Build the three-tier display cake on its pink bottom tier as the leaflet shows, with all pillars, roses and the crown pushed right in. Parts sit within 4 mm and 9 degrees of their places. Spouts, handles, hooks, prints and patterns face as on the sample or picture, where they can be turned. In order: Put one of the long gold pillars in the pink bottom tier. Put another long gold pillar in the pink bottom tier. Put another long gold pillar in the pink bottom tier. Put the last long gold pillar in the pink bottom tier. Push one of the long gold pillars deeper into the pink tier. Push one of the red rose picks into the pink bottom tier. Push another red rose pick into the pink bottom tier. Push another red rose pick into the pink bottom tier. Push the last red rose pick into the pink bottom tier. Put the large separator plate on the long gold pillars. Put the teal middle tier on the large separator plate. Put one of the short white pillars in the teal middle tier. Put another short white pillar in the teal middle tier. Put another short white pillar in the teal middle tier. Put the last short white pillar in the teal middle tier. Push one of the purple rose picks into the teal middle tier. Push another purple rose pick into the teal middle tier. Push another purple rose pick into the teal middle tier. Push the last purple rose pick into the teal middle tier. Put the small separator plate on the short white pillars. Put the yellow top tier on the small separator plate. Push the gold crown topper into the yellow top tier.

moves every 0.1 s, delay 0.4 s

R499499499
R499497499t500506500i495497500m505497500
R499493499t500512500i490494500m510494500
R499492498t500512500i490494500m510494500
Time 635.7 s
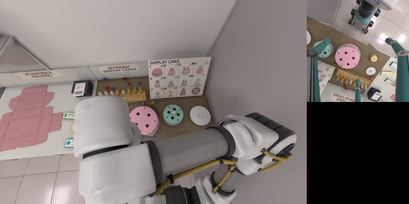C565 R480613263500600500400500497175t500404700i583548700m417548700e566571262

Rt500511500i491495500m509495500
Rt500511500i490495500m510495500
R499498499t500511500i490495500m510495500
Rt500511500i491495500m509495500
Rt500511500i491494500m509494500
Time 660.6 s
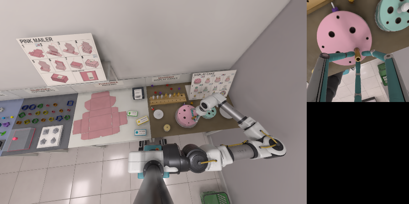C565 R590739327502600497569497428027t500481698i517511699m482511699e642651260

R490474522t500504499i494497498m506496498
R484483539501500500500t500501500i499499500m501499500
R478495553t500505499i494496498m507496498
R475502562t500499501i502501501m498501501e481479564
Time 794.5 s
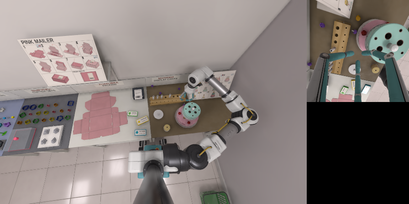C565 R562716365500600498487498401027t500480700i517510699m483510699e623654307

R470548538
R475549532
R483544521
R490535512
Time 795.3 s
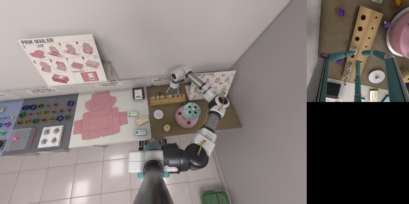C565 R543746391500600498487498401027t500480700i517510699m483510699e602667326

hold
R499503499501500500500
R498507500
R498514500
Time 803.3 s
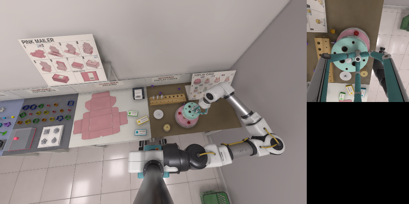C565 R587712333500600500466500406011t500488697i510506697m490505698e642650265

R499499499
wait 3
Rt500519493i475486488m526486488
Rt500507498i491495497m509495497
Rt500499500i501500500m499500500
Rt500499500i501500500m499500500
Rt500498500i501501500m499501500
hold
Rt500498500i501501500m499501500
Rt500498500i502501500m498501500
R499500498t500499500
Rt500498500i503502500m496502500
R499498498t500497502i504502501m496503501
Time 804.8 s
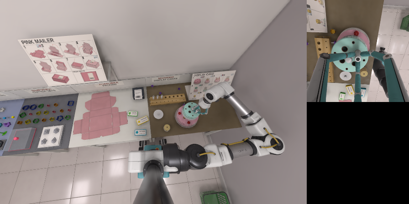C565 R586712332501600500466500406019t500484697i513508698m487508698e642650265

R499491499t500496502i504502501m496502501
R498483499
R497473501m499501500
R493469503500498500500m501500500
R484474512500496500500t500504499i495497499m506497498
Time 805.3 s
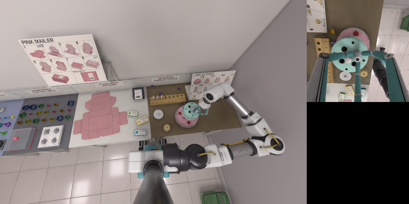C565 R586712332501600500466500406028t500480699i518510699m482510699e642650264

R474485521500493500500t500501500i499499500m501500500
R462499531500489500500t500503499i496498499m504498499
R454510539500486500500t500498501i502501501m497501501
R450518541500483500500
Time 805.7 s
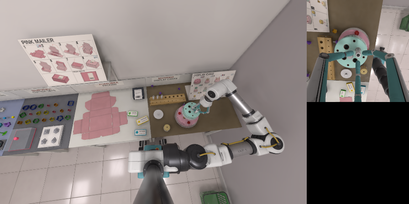C565 R585703334500600500468500405027t500480699i518510699m483510699e641649269

R449523542500482500500
R450525541500481500500e471510554
R450527541501480500500e469510550
R451529541501479500500e467512547
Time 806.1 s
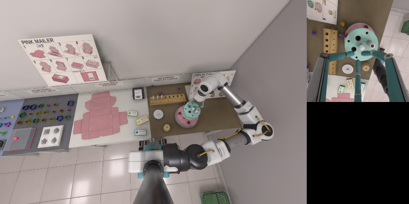C565 R572705345500600500481500402026t500480699i517510699m483509699e635651287

R451531540501478501500e465515544
R452533540501478501500e464515541
R453534539501478501500
R454535539501479500500
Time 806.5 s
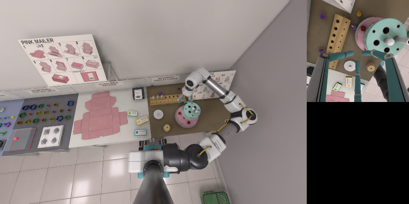C565 R556714359501600499504499400027t500480700i517510699m483510699e625655306

R455536538501480500500
R455538537501481500500
R457540536501482500500
R460541532501484501500
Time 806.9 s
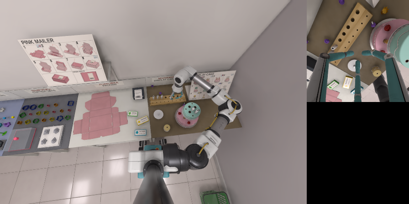C565 R541725372500600499528499404027t500480700i517510699m483510699e612660319

R466541528501486501500
R475536520501490501500
R484528512501493500500
R492517505501496500500
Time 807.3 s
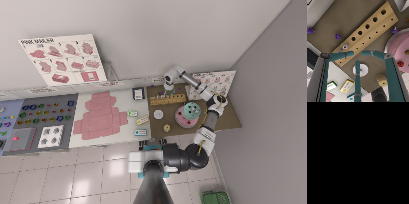C565 R528739384500600499548499412027t500480700i517510699m482510699e597666329

hold
hold
hold
hold
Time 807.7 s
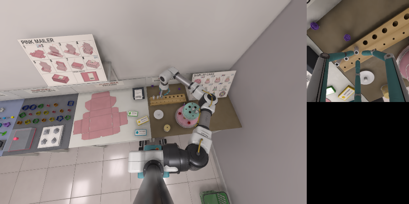C565 R521749389500600499556499417027t500480700i517510699m482510699e589670333

R499503499
R499508500501500500500
R499515500
R499519500
R499519499
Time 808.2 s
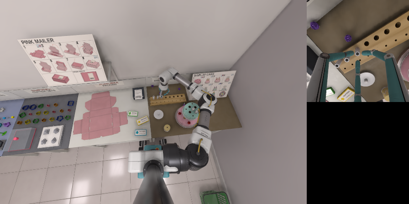C565 R521750390500600499556500417027t500480700i517510699m482510699e589671333

R499516499
hold
hold
hold
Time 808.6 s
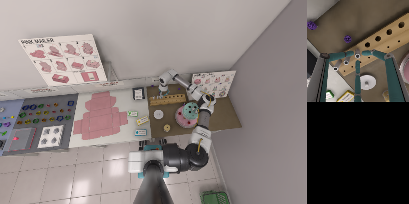C565 R521756390500600500557500418027t500480700i517510699m482510699e589673332

Rt500503500i498499500m502499500
Rt500505500i493496500m507496500
Rt500505500i491495500m509495500
R499499499t500505500i496498500m504498500
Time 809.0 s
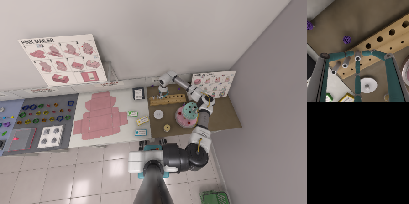C565 R521758390500600500557500417027t500480700i517510699m483510699e588674332

Rt500501500m500501500
Rt500507498i492496497m508496497
Rt500512495i484490493m516490493
Rt500516493i478487490m522487490
R499498499t500515494
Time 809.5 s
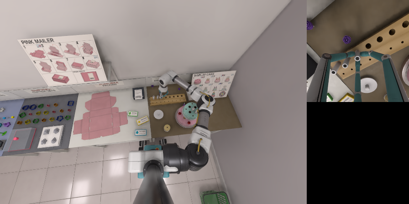C565 R521758390500600500556500417016t500485700i512507700m488507700e588674332

R499492499
R499483498m520487491
R500468498
R503456496
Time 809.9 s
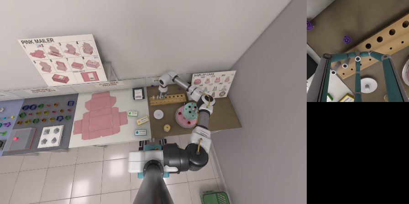C565 R521758390500600500556500417012t500487698i511506699m490507699e588674332

R510446491
R518442483500499500500
R526443476500498500500
R532447471
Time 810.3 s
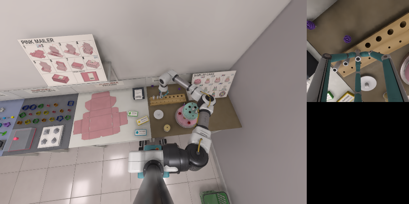C565 R521751390500600500556501417012t500487698i511506699m490506699e590671332

R536451469500497499500
R539454466499497499500i478489491
R541456465499497499500
R542458463499498500500
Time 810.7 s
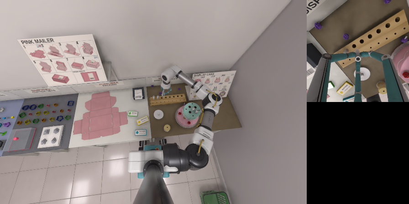C565 R527735385499600501557501418012t500487698i511506699m490506699e600663328

R543461462499498500500
R544464461499497500500
R545466461
R546468460499497499500
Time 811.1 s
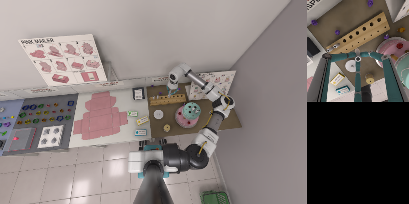C565 R542718373500600501560501420012t500487698i510507699m489506699e612657319

R547471459
R546474459499498500500
R543482462500498500500
R538491466t500513496i479488490m521488491
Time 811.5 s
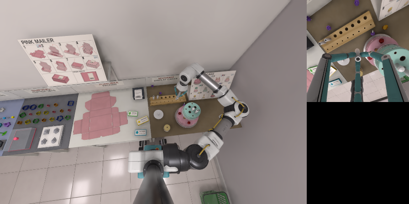C565 R555708362499600501562501422012t500487698i510507699m489506699e625653306

R527502476
R515509485
R506509493
R501505497499500499500
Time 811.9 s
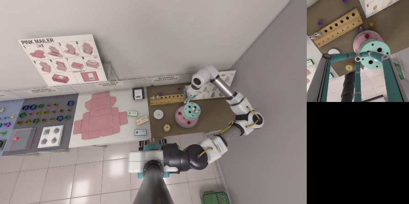C565 R570701350499600501564501423012t500487698i510507699m489506699e634650289

hold
hold
R498499499
hold
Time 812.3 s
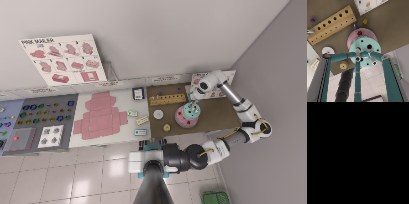C565 R575703345500600501564501423012t500487699i510506699m489506699e636651284

hold
Rt500517494i475487488m525486488
R499501500499500500500t500525490i465481481m535481481
R499504500498500499500t500527489i464480480m537480480
R499506500i464480480
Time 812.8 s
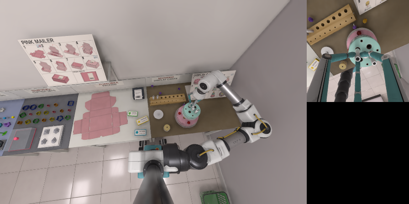C565 R576704345500600500564500423012t500487698i510506699m489506699e636651284

R499506500
R499506499
R499506499
R499506499
R499507499
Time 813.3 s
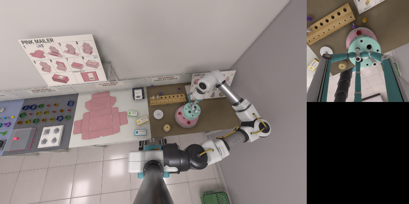C565 R576706345501600498564498423011t500488698i510506699m490506699e636651285

R499508499
R499509499
R499510499
R499511499
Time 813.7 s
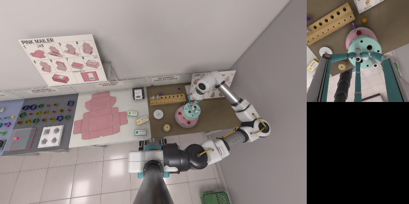C565 R576707346501600498564498423011t500488698i510507699m490506699e636652285

R499513499
R499514499
R499514499
R499513499t500525490
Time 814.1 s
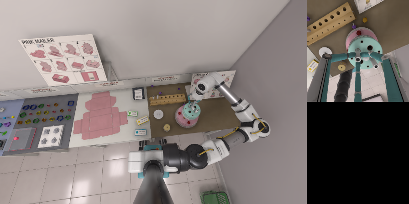C565 R576709346501600499564498423011t500488698i509507698m490506699e637652286

R500513498e503499493
R500513498
R500512499
R499499499t500527489i465478481m535479481
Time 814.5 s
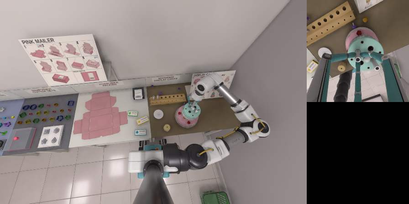C565 R576711346501600499564498423011t500488698i509507698m490506699e637653285

hold
hold
hold
hold
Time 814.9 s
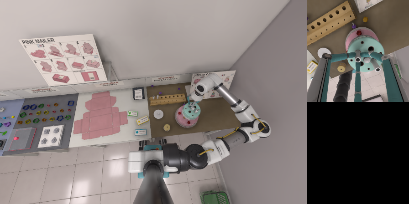C565 R576712346501600499564498423011t500488698i509507698m490506698e637652285

hold
R500501499
R500502500
hold
hold
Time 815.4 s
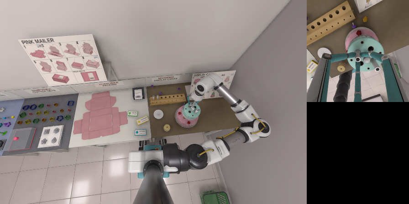C565 R576712346501600498564498423011t500488698i509507699m490506699e637652285

R500500500
R500499500t500520492i473484487m528484487
Rt500507498i491494497m510495497
Rt500499500i501500500m499500500
Rt500499500i501500500m499500500
Rt500498500i501501500m499500500
Rt500498500i502501500m499501500
Rt500497500i503501500m498501500
Ri502501500m498501499
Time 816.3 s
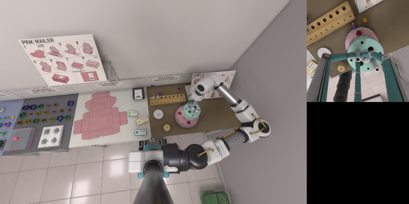C565 R576712346501600498564498424016t500486698i511508699m487507699e637652285

Rt500501500
Rt500499500i502501500m498501500
Rt500496501i505502500m497502501
R498498499t500494501i505502500m496502501
hold
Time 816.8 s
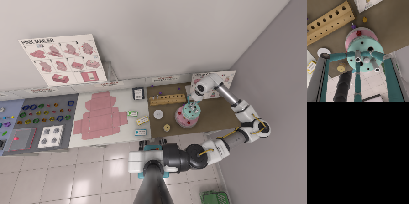C565 R576712346501600498564498423021t500483698i514509699m485508699e636652284

hold
R499497498i501500500
R499490498
R499482499i500499500m501500500
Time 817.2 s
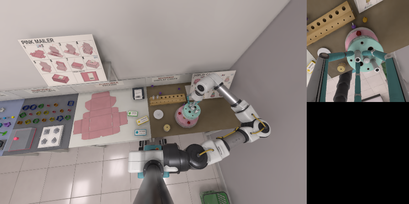C565 R576712346501600498564498423031t500478699i519511699m481511700e636652284

R497473500i500500501m500501500
R493471503t500501500i498499500m501500500
R482479510t500504499i495497498m506496498
R470492517t500501501i499499500m501499500
R458508525500500500500t500504499i494497498m506496498
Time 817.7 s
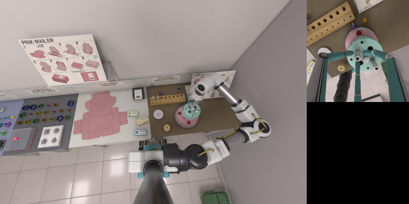C565 R576709346501600498564498423031t500478699i519511699m481511700e636651285

R450520530t500499501i502501501m498502501
R446528533
R446531533
R446534533
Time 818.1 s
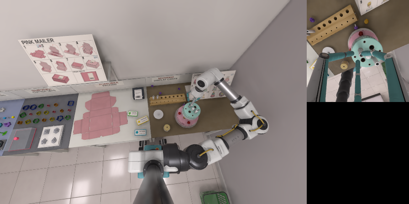C565 R570703350501600498564498423025t500480699i516509699m484509699e631651295

R447536532501500501500m499500500
R447537532502500501500
R448538531
R449538531
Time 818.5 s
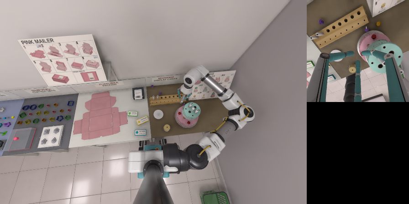C565 R554712360501600498564498423027t500480700i517510699m483510699e620656311

R449539530
R450540531
R451541530
R453541528
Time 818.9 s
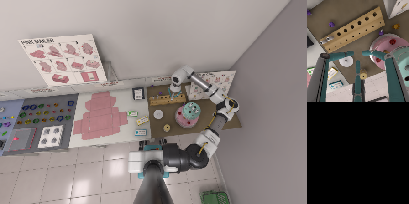C565 R537724371500600498564498423028t500480700i518510699m482510699e607662323

R457538526502500501500
R467533519
R478525513
R488515507
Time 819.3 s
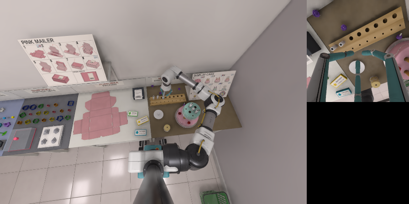C565 R521738381500600498564499423028t500480700i518510699m482510699e591668332

hold
R497501500
hold
hold
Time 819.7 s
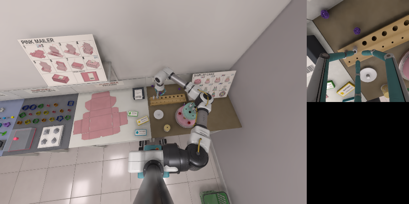C565 R511749387500600499564500424028t500480700i518510699m482510699e583672335

hold
R499503500
R499507500
R499514500500499499500
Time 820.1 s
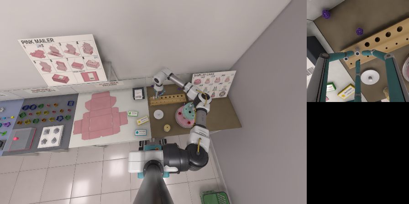C565 R510750388500600500564500423028t500480700i518510699m482510699e582673335

R498518500
R498519499
R499516499
R500510499
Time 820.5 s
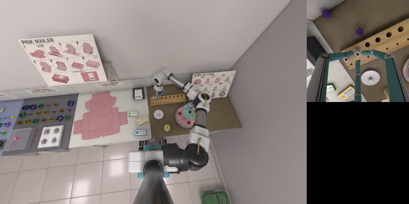C565 R510752389500600500564500424028t500480700i518510699m482510699e582674335

hold
hold
Rt500503500i498499500m502499500
Rt500505500i493496500m507496500
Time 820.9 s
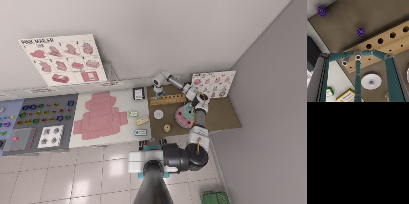C565 R510758389500600500565500424028t500480700i518510699m482510699e581676335

Rt500506500i491495500m509495500
Rt500505500i496498500m504497500
Rt500501500m501500500
Rt500507497i492495496m508496496
Rt500513495i484490493m516491493
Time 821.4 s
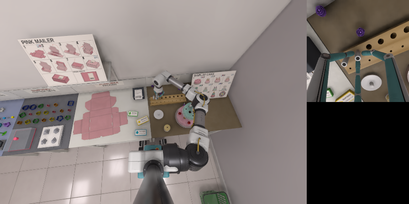C565 R510758389500600500565500424019t500484700i514508699m486508700e581676335

Rt500517493i479487490m521488490
R499498499m520488491
R499491499i480488491
R499482499t500514495
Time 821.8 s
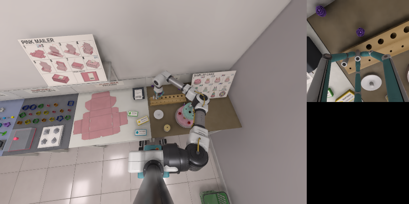C565 R510758389500600500565500424014t500486699i511507699m489507699e581676335

R501469498
R505458496500501500500
R514450490
R523445485
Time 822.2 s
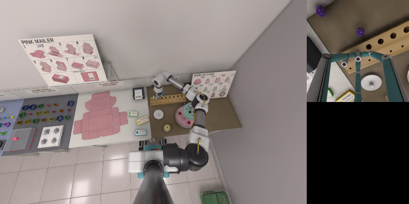C565 R510757389500600500565500424012t500488698i511507699m490507699e581675335

R532445480500501500500
R537446477500502500500
R540448475
R541449474
